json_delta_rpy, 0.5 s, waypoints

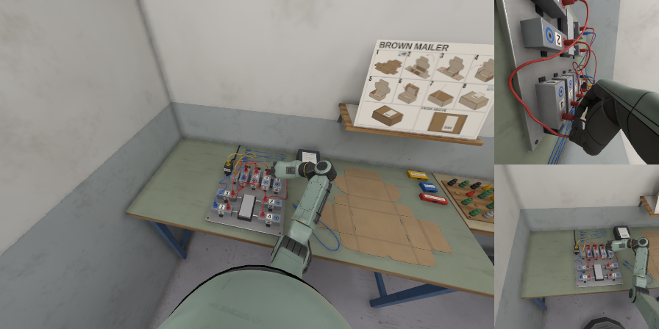R 731 -80 86, 74 19 -65, -21 98 5, 0, tips 21 45 128, 25 64 129, 8 53 85, -14 49 76. Base. Head 7 46. Camera 105 10 756, 69 8 -72, 11 -99 0

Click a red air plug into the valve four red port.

{"arm": {"position": {"x": 1.0, "y": 0.1, "z": -0.6}, "rotation": {"roll": 0.0, "pitch": 0.5, "yaw": 0.0}, "grip": 0.03, "thumb": {"thumb_x": 0.9, "thumb_y": -7.9, "thumb_z": 1.5}, "index": {"index_x": -1.6, "index_y": 10.5, "index_z": 0.9}, "middle": {"middle_x": 0.1, "middle_y": 0.1, "middle_z": 1.9}, "ring": {"ring_x": 0.0, "ring_y": -0.2, "ring_z": 2.9}}, "base": {"forward": -0.3, "left": 0.0, "turn_left": 0.0}}
